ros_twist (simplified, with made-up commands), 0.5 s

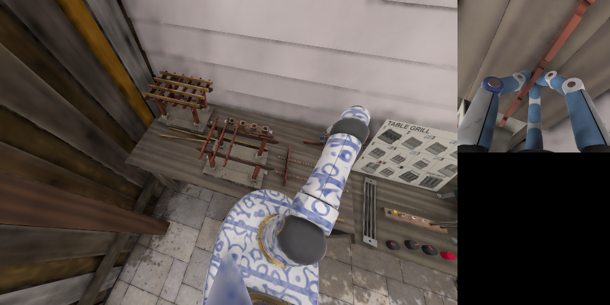R 641 -230 46, 0 0 -100, 100 9 0, 6, tips 0 -13 147, 8 7 146, -8 7 146. Base. Camera 4 170 824, 47 14 -87, 29 -96 0

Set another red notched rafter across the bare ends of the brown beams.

twist: {linear: {x: -0.095, y: 0.113, z: 0.132}, angular: {x: 0.00, y: 0.03, z: 0.56}}
gripper: {position: 0.000}
thumb: {thumb_x: 0.000, thumb_y: 0.000, thumb_z: 0.000}
index: {index_x: 0.000, index_y: 0.000, index_z: 0.000}
middle: {middle_x: 0.003, middle_y: 0.001, middle_z: -0.003}
cmd_vel: {linear: {x: 0.000, y: 0.000}, angular: {z: 0.000}}
